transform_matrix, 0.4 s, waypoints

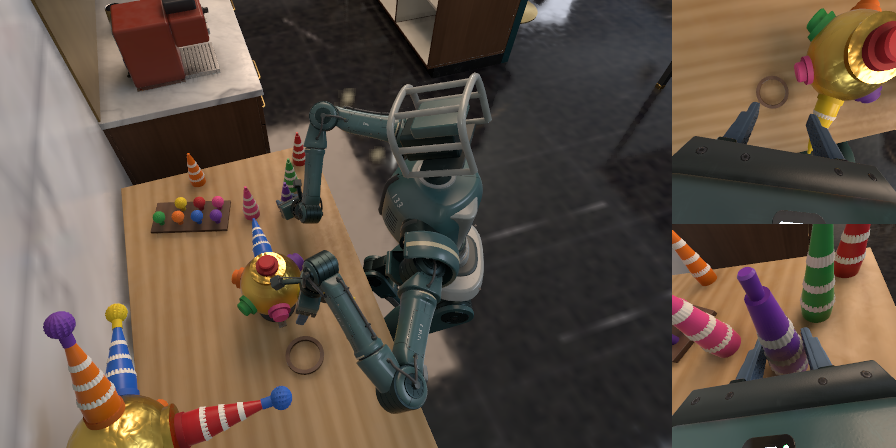R 492 -166 50, 54 -65 -54, -77 -64 0, 47. L 333 337 269, 25 0 -97, -1 -100 0, 66. Base. Camera 179 838 1334, 8 -58 -81, -99 -12 -1
right matrix: 0.342 -0.768 0.541 0.492 -0.416 -0.640 -0.646 -0.166 0.843 -0.004 -0.538 0.050; gripper: 0.047
left matrix: 0.969 -0.010 0.249 0.333 -0.009 -1.000 -0.003 0.337 0.249 0.000 -0.969 0.269; gripper: 0.066
base: 0.000 0.000 0.000

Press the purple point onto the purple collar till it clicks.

right matrix: 0.343 -0.768 0.541 0.491 -0.408 -0.641 -0.650 -0.165 0.846 0.003 -0.534 0.064; gripper: 0.043
left matrix: 0.968 -0.013 0.250 0.333 -0.011 -1.000 -0.011 0.337 0.250 0.008 -0.968 0.269
